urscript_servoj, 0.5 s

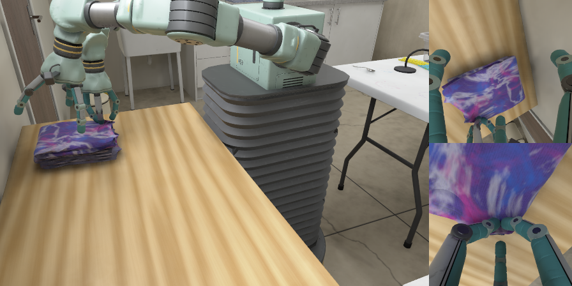R joints 102 19 -107 82 -103 87 -52, 569 -71 64, 4 8 -100, -7 -99 -8, 22, tips 0 -9 147, 9 5 147, -32 19 147. L joints 111 19 -110 71 -104 83 37, 668 105 174, 34 -6 -94, 93 18 32, 142, tips 0 82 146, 71 -41 147, -71 -41 146. Torso joints 264. Base. Camera 582 949 509, -31 -82 -49, -93 36 0
servoj([1.7742, 0.3377, -1.8753, 1.4289, -1.7900, 1.5184, -0.9043]) # right
rq_move(216) # right
set_thumb([0.000, -0.009, 0.147]) # right
set_index([0.009, 0.005, 0.147]) # right
set_middle([-0.032, 0.019, 0.147]) # right
servoj([1.9436, 0.3242, -1.9116, 1.2322, -1.8106, 1.4439, 0.6419]) # left
rq_move(0) # left
set_thumb([0.000, 0.082, 0.146]) # left
set_index([0.071, -0.041, 0.147]) # left
set_middle([-0.071, -0.041, 0.146]) # left
set_torso([0.264])
set_base([0.000, 0.000, 0.0000])

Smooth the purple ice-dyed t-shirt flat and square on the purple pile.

servoj([1.8024, 0.3372, -1.8706, 1.4240, -1.7744, 1.5441, -0.9228]) # right
rq_move(215) # right
set_thumb([0.000, -0.010, 0.147]) # right
set_middle([-0.033, 0.019, 0.147]) # right
set_thumb([0.000, 0.082, 0.147]) # left
set_base([0.000, 0.000, -0.0003])
